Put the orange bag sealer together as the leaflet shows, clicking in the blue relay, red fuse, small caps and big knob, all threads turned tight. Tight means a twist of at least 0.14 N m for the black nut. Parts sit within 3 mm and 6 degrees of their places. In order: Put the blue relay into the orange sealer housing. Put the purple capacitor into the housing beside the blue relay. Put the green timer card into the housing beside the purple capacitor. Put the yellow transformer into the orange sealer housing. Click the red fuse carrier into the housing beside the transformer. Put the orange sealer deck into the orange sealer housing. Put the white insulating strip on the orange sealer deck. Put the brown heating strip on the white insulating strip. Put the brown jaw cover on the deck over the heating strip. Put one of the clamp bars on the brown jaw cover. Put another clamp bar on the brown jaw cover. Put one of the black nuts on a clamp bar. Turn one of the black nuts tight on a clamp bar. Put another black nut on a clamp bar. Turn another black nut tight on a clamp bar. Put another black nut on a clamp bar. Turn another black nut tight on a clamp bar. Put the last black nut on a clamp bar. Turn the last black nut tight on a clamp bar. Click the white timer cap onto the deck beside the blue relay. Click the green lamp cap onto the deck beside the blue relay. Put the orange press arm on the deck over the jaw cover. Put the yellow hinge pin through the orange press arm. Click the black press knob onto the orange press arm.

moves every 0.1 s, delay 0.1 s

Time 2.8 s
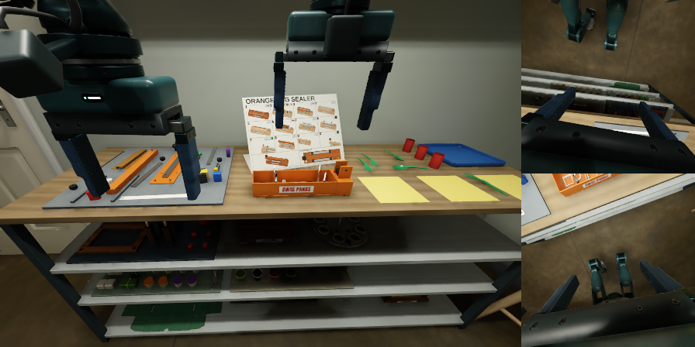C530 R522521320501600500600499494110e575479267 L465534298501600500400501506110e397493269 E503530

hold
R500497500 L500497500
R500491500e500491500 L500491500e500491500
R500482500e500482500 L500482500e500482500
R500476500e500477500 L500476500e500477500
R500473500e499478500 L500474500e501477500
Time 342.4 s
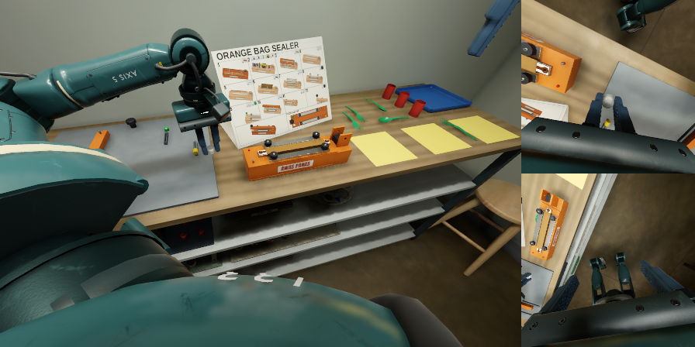C546 R568514298501600500583499444110e587472226 L473577346500600499409500458020e401537318 E534546

L553503506500511500500e546503533
L544510505500509500500
L533516504501508499500
L517519502
L505517500
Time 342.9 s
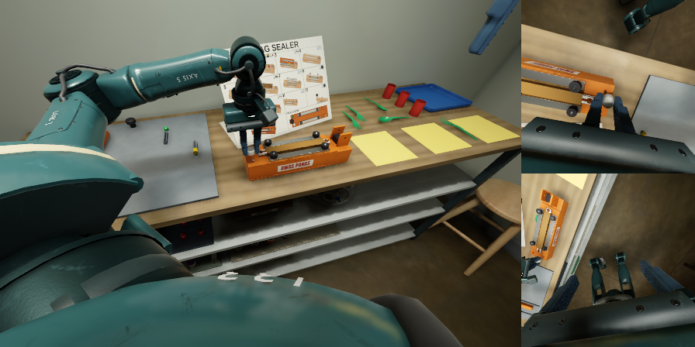C546 R568513298501600500583499444110e586472226 L496582348500600499403500474020e422539334 E534546

L500510500500500500500
hold
L500500500
hold
hold
L500502500
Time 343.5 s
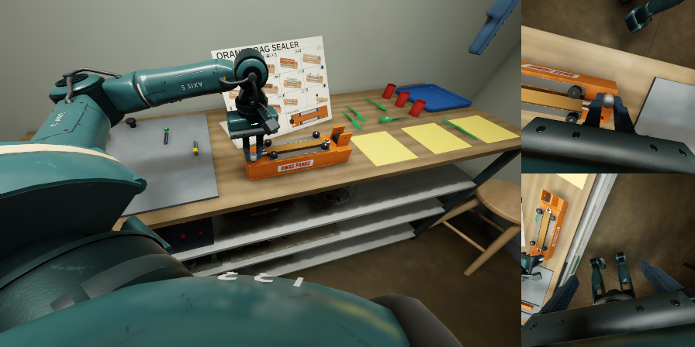C546 R568513298501600500583499444110e586472226 L496585348500600500403500474020e423540334 E534546

L500503500
L500504500
L500505500
L499506500
L499506500
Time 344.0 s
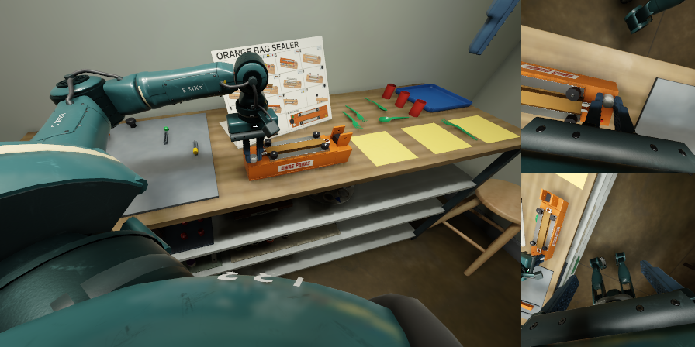C546 R568513298501600500583499444110e586472226 L496587348500600500403500474020e423541334 E534546

L500506500
L500506500
L500505500
L500508500
L500510500
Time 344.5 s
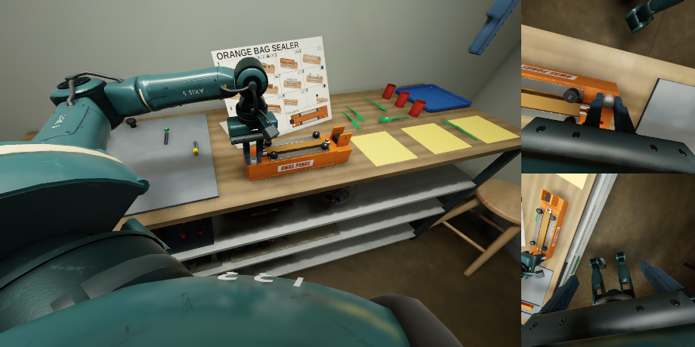C546 R568513298501600500583499444110e587472226 L496589348500600500403500474020e422542334 E534546

L500511499
L500514499
L500516499
L500500501499500500500
hold
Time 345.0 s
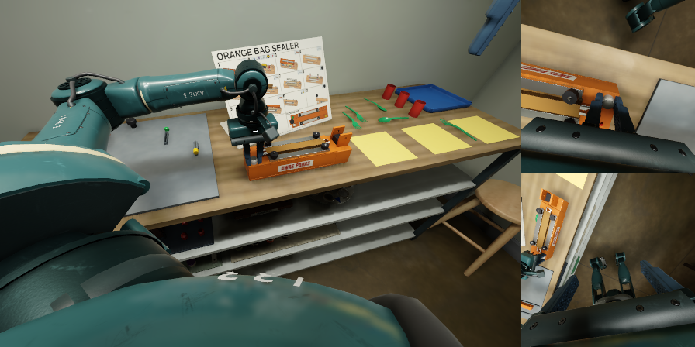C546 R569513298501600500583499444110e587472227 L496590349500600501403500474020e422542334 E534546

hold
hold
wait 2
L500498500
L500497500
hold
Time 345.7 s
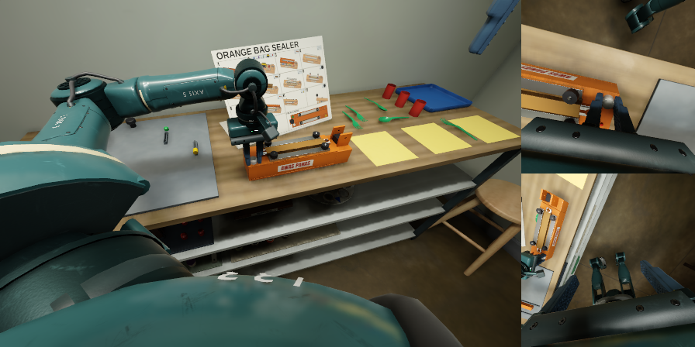C546 R568513298501600500583499444110e586472226 L496590348500600500403500474020e422542334 E534546

hold
L500500500
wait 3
L500500500500500500510
L500500500500500500508
hold
hold
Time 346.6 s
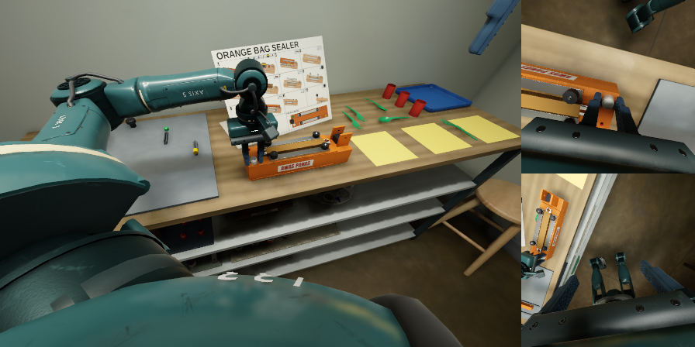C546 R568513298501600500583499444110e586472226 L496590348501600500403501474028e422542333 E534546

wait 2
L499484500
L495469502500499500500
L481469510500496500500
L465481518500493501503
L455493522500492501500
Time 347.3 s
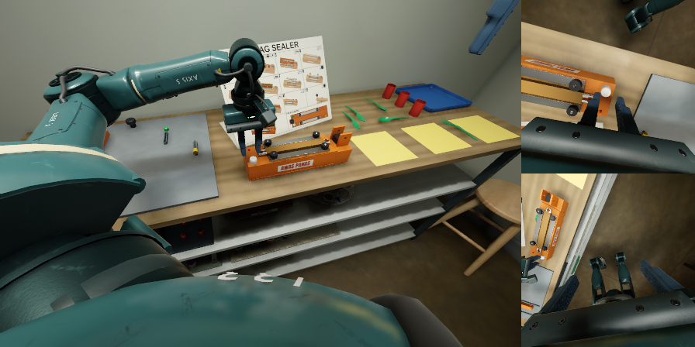C546 R569513298501600500583499444110e586472226 L493580350501600500404501472028e420539333 E534546

L453500523500493500500
L453504523500493500500
L453506523500492500500
L453508523500492501500
L454509524500493501500
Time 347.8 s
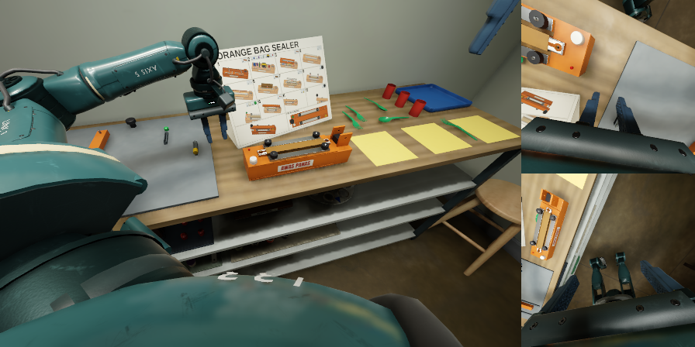C546 R569513298501600500583499444110e587472226 L468580362501600500409501459031e405538322 E534546

L454509523500493500500
L454509523500492500500
L454509523500492500500
L454510523500492501500
L455510522500493501500
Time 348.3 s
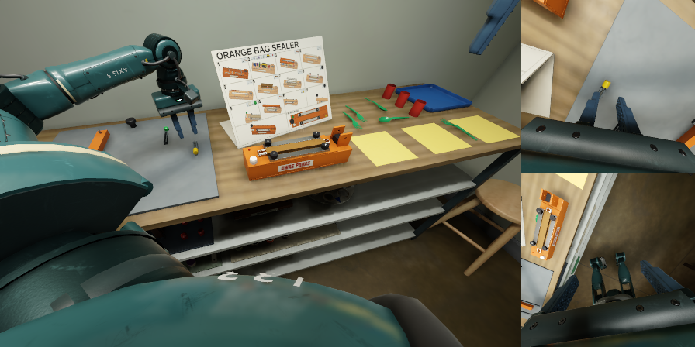C546 R569513298501600500583499444110e587472226 L444585374501600499416500446031e398537315 E534546

L458509521501493501500
L466507518501494500500
L475505512500496500500
L487503507
hold
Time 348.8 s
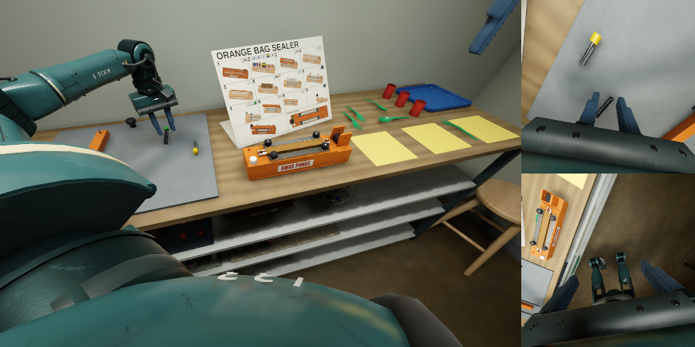C546 R569513298501600500583499444110e587472226 L424589384500600499422500437031e397537314 E534546

hold
hold
hold
B503504500
B507512500
